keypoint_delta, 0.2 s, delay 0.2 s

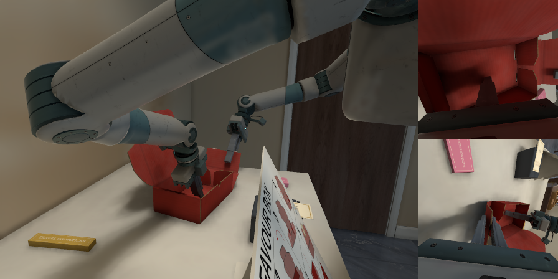R 81 308 955, -29 75 -59, -33 -66 -68, 15. L -24 377 779, 19 90 39, 40 -44 81, 0. Base. Camera 393, 0 23 97, 100 -2 0

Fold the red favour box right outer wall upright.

R497509488496494491499499498 L500513500499502498499502498 B500500500
